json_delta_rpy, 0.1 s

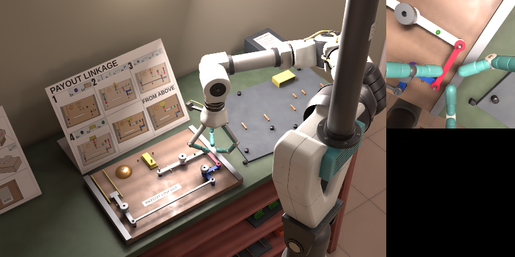R 447 -170 47, 2 5 -100, -30 -95 -5, 24, tips 0 -19 168, 16 9 167, -15 9 167. Base. Camera -371 800 1395, 49 -53 -70, -76 -65 -4

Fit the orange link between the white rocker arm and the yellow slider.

{"arm": {"position": {"x": 0.1, "y": -0.3, "z": 12.8}, "rotation": {"roll": -0.6, "pitch": 0.2, "yaw": 0.0}}}
